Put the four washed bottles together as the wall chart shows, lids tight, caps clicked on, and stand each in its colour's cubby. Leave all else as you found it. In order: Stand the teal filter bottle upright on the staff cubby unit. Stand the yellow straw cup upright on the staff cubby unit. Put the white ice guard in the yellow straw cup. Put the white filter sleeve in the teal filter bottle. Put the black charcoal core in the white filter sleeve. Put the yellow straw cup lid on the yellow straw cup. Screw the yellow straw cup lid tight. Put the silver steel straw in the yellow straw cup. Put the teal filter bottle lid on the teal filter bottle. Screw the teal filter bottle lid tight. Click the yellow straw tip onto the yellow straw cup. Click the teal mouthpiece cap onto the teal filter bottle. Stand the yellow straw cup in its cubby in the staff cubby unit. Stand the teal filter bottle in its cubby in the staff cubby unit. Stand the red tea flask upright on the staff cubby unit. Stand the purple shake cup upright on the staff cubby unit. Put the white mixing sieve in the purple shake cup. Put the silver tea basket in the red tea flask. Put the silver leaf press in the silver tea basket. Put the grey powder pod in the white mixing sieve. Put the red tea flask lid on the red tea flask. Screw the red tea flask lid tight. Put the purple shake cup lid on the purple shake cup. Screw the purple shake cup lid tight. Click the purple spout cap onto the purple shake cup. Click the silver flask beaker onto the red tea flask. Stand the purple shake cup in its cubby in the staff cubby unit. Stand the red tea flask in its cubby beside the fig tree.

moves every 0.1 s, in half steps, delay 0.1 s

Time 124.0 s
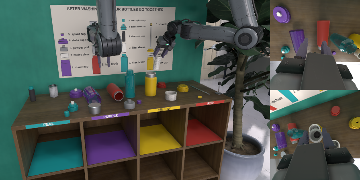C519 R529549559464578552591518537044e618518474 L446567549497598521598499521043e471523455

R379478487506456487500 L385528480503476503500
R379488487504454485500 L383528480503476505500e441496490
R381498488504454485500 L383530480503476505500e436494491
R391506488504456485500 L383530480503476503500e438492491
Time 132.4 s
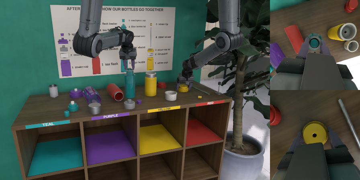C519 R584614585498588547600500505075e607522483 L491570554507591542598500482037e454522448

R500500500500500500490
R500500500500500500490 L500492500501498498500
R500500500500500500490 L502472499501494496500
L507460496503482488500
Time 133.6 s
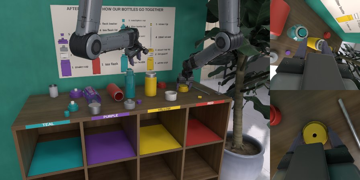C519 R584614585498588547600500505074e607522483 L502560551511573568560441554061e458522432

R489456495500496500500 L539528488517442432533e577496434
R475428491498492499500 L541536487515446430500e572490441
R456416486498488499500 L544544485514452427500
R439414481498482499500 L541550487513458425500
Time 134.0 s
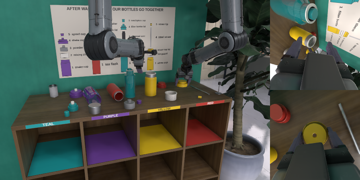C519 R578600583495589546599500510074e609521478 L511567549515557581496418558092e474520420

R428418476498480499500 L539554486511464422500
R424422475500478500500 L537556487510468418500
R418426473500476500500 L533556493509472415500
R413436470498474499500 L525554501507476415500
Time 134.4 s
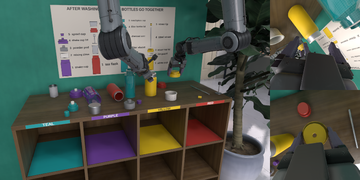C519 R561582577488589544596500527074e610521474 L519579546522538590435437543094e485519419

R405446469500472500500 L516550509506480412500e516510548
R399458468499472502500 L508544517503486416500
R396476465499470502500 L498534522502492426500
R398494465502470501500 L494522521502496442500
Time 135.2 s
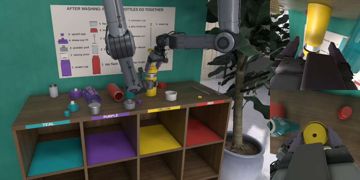C519 R524576564472588538580500560074e604522480 L521590551530514594405500531094e487522435

hold
hold
hold
Le488502499
hold
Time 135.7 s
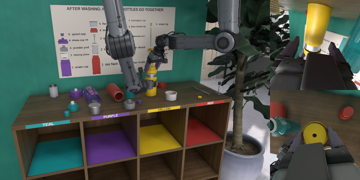C519 R524576564472588538580500560074e604522480 L521590551530514594405500531094e486522435

L500502508e487504509
R502506499 L510506532e502502538
R502514501 L518508553e518500561
R504518501 L522506556
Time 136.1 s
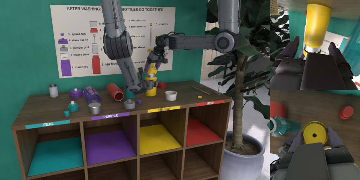C519 R524577564472588537580500560074e604522480 L522591556530514594405500531094e486522443

R500518500 L516508546
R499516498 L510506532
R500510500 L507504521
hold
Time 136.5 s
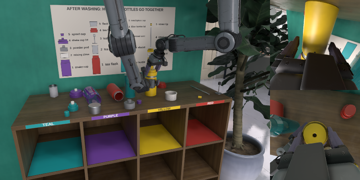C519 R525580564472588538580500560074e604522480 L525593565530514594405500531094e488522453

L499500502
L498500499500500500460
L500500500500500500460
L500500500500500500460
hold
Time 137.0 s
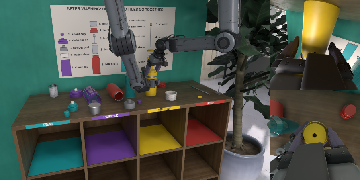C519 R525581564472588538580500560074e604522480 L526593565530514594405500531094e488522453

hold
L500500500500500500460
L500500500500500500490
L500500500500500500490
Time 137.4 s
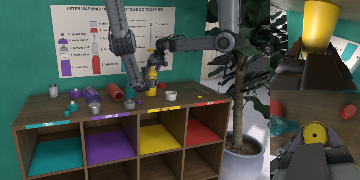C519 R525581564472588538580500560074e604522480 L526593565530514594405500531075e488522453

L500500500500500500490
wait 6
R500502500500500500513
hold
hold
hold
hold
R500500500
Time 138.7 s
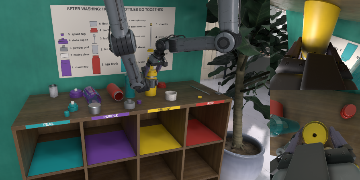C519 R525581564472588538580500560087e604522480 L526593565530514594405500531075e488522453

R500500500498500499500
R501502498490500493500
R500502500478500483500
R502504501468500474500
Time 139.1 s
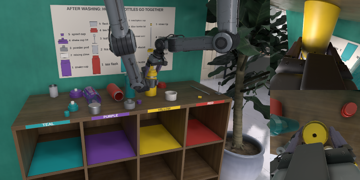C519 R525581564477593530580500560087e599523482 L526593565530514594405500531075e488521453

R502504499461496470500
R501502496461486468500
R499498498470468473500
R502498501484436483500
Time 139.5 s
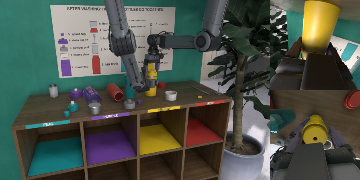C519 R525582563497600503572500569087e581523490 L526593565530514594405500531075e488522453

R502500499494408492500
R501500498499396498500
R500500500500394500500
R499500502500392500500
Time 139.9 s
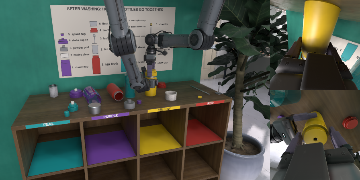C519 R525582563500600500504500600087e578522494 L526593565530514594405500531075e488522453

R500500500500392500500
R500500500500394500500
R500500500500394500500
R500500500500394500500
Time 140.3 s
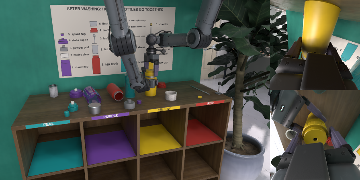C519 R525582563500600500428500570087e577520500 L526593565530514594405500531075e488522453

R502500501498400499500e496496513
R502500501498420499500e496500501
R499500498500448500460
R498500501500474500460
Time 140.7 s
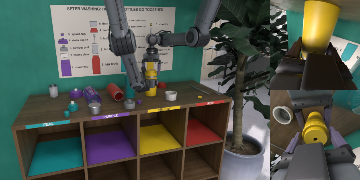C519 R525582563500600500401500516087e576519502 L526593565530514594405500531075e488521453

R499500502500494500460
hold
R501500498500500500490
R501500498500500500490
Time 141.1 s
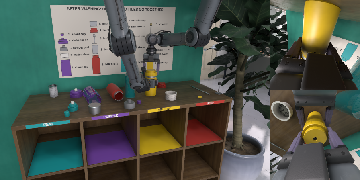C519 R525582563500600500401500513075e576519503 L526593565530514594405500531075e488521453

R501500498500508500490 L500500500
R500500500500530500500
R500500500500556500500
R500502500500584500500
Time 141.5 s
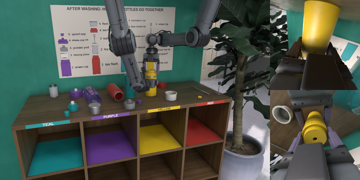C519 R525582563500600500406500535074e577520501 L526593565531514594405500531075e488521453

R500502500500602500500
R500502500500610500500
R500502500500612500500
R500502500500610500500
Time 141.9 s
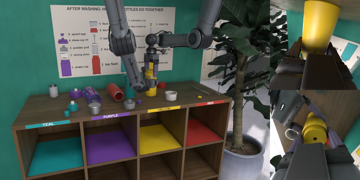C519 R525582563500600500462500592074e578521495 L526593565531514594405500531075e488521453

R500502500500610500500
R498502499500610500500
R500502500500610500500
R500502500500610500500
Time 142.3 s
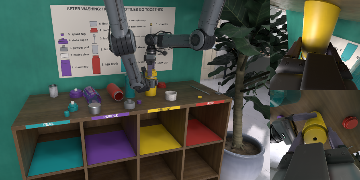C519 R525582563500600500544500590074e579522492 L526593565531514594405500531075e488521454

R500502500500610500500
R500502500500608500500
R500502500500610500500
R500502500500610500500
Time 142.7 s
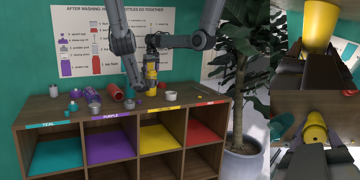C519 R525582563500600500597500526074e580522491 L526593565531514594405500531075e488521454

R500502500500608500500
R500502500500608500500
R500502500500610500500
R500502500500610500500
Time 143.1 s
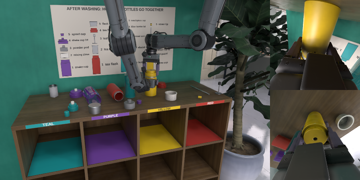C519 R525582563500600500577500436074e579522492 L526593565531514594405500531075e488521454

R500502500500604500500
R500502500500582500500
R500502500500554500513
R500502500500526500500
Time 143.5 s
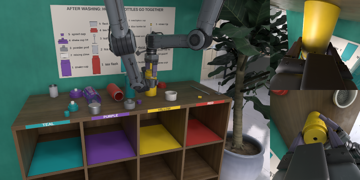C519 R525582563500600500534500406074e576521494 L526593565531514594405500531075e488521454

hold
hold
hold
hold
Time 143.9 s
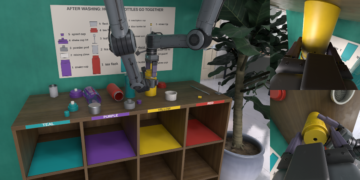C519 R525583563500600500531500405087e576521494 L526593565531514594405500531075e488522453

R500498500500492500500
R500498500500470500500
R500500500500458500500
R500500500500474500500
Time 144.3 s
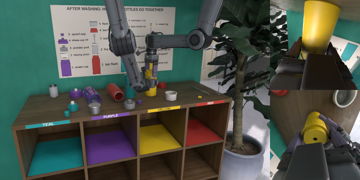C519 R525582563500600500550500414087e577522493 L526593565530514594405500531075e488521453

R500500500500492500500
hold
hold
R500500500500452500500
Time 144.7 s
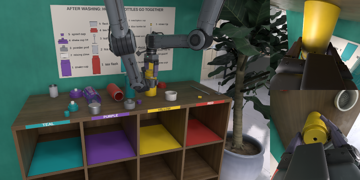C519 R525582563500600500551500414087e577522493 L526593565530514594405500531075e488521453

R500500500500406500500
R502500501500392500500
R500500500499390502500
R500500500499390502500
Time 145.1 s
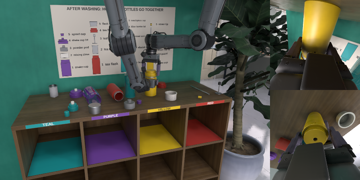C519 R525583563500600500599500486087e579522491 L526593565530514594405500531075e488521453

R500500500500392500500
R499500502500390500500
R500500500500390500500
R498500499500392500500
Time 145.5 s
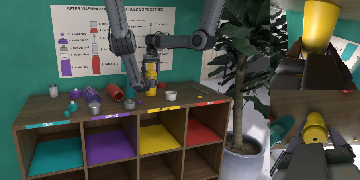C519 R525583563500600500582500557087e580522491 L526593565530514594405500531075e488521453

R500500500500390500500
R499498502499390502500
R500500500499392502500
R500500500500392500500
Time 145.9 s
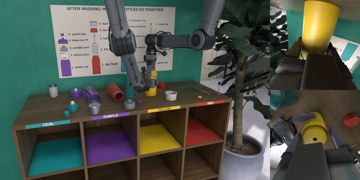C519 R525582563499600500511500599087e579522493 L526593565530514594405500531075e488521453

R500500500501390498500
R500500500500390500500
R502500501498392499500
R500500500498390499500
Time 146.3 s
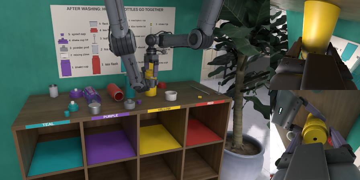C519 R525582563500600500433500574087e578521497 L526593565530514594405500531075e488521453

R499500502500394500500
R500500500500414500500
R500500500500440500460
R500500500500470500460
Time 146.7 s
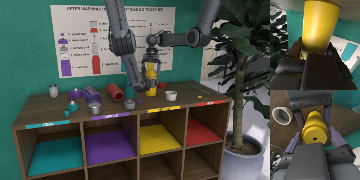C519 R525582563500600500401500517087e577519503 L526593565530514594405500531075e488521453

R500500500500492500460
hold
hold
R500500500500500500460
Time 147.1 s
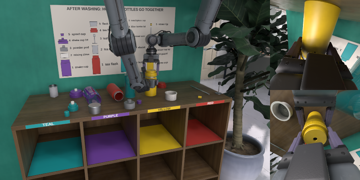C519 R525582563500600500401500513074e577519503 L526593565530514594405500531075e488521453

R500500500500504500490
R500500500500522500490
R500500500500544500490
R500500500500570500500
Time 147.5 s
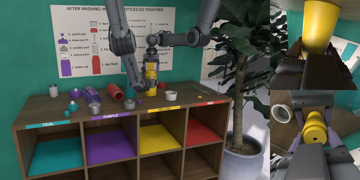C519 R525582563500600500405500530074e577520501 L526593565531514594405500531075e488521453

R500500500500592500500
R500500500500602500500
R500500500499604502500
R500502500499604502500
